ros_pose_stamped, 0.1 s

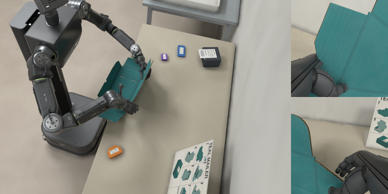R 525 -135 985, -17 55 -82, 97 -7 -25, 30, tips 13 19 104, 18 61 105, 4 62 105, -10 61 103, -23 63 92. L 514 126 881, 9 -93 -34, -100 -9 -2, 0, tips 13 -31 103, 18 -41 105, 2 -39 103, -10 -36 101, -23 -39 91. Base. Camera 794 -928 2373, -13 52 -84, 95 32 6
right_pose: {position: {x: 0.5255, y: -0.1348, z: 0.9852}, orientation: {x: -0.722, y: -0.623, z: -0.121, w: 0.275}}
right_gripper: {position: 0.0300}
right_thumb: {thumb_x: 0.0131, thumb_y: 0.0192, thumb_z: 0.1038}
right_index: {index_x: 0.0178, index_y: 0.0611, index_z: 0.1052}
right_middle: {middle_x: 0.0038, middle_y: 0.0625, middle_z: 0.1053}
right_ring: {ring_x: -0.0103, ring_y: 0.0606, ring_z: 0.1026}
right_little: {little_x: -0.0229, little_y: 0.0627, little_z: 0.0917}
left_pose: {position: {x: 0.5135, y: 0.1265, z: 0.8807}, orientation: {x: 0.601, y: -0.558, z: 0.429, w: 0.379}}
left_gripper: {position: 0.0000}
left_thumb: {thumb_x: 0.0130, thumb_y: -0.0310, thumb_z: 0.1030}
left_index: {index_x: 0.0176, index_y: -0.0410, index_z: 0.1050}
left_middle: {middle_x: 0.0024, middle_y: -0.0394, middle_z: 0.1030}
left_ring: {ring_x: -0.0105, ring_y: -0.0356, ring_z: 0.1010}
left_little: {little_x: -0.0226, little_y: -0.0388, little_z: 0.0908}
base: {forward: 0.0000, left: 0.0000, turn_left: 0.000}

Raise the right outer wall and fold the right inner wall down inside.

right_pose: {position: {x: 0.5229, y: -0.1256, z: 0.9705}, orientation: {x: -0.722, y: -0.623, z: -0.121, w: 0.275}}
right_gripper: {position: 0.0233}
right_thumb: {thumb_x: 0.0130, thumb_y: 0.0206, thumb_z: 0.1040}
right_index: {index_x: 0.0178, index_y: 0.0561, index_z: 0.1052}
right_middle: {middle_x: 0.0037, middle_y: 0.0575, middle_z: 0.1053}
right_ring: {ring_x: -0.0103, ring_y: 0.0572, ring_z: 0.1026}
right_little: {little_x: -0.0228, little_y: 0.0583, little_z: 0.0916}
left_pose: {position: {x: 0.5138, y: 0.1268, z: 0.8801}, orientation: {x: 0.601, y: -0.559, z: 0.429, w: 0.377}}
left_gripper: {position: 0.0001}
left_thumb: {thumb_x: 0.0102, thumb_y: -0.0589, thumb_z: 0.0880}
left_index: {index_x: 0.0146, index_y: -0.0160, index_z: 0.0891}
left_middle: {middle_x: 0.0035, middle_y: -0.0355, middle_z: 0.1005}
left_ring: {ring_x: -0.0096, ring_y: -0.0335, ring_z: 0.1000}
